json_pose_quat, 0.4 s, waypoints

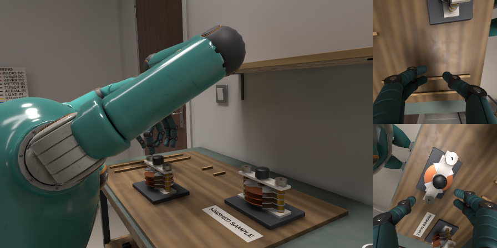R 350 -7 166, 1 0 -100, 85 53 1, 75, tips 0 -46 145, 12 45 146, -12 45 147. L 398 219 124, 0 1 -100, -99 13 0, 29, tips 0 24 146, 12 -23 147, -12 -22 147. Base. Camera 40 -736 346, 47 87 -15, 87 -48 -4
{"right": {"position": [0.350, -0.007, 0.166], "rotation": [0.004, 0.485, 0.875, 0.002], "gripper": 0.075, "thumb": [0.000, -0.046, 0.145], "index": [0.012, 0.045, 0.146], "middle": [-0.012, 0.045, 0.147]}, "left": {"position": [0.398, 0.219, 0.124], "rotation": [0.004, -0.659, 0.752, 0.002], "gripper": 0.029, "thumb": [0.000, 0.024, 0.146], "index": [0.012, -0.023, 0.147], "middle": [-0.012, -0.022, 0.147]}, "base": [0.000, 0.000, 0.000]}

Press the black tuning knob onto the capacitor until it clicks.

{"right": {"position": [0.359, -0.088, 0.180], "rotation": [0.000, 0.534, 0.846, 0.002], "index": [0.012, 0.045, 0.147]}, "left": {"middle": [-0.012, -0.023, 0.147]}}
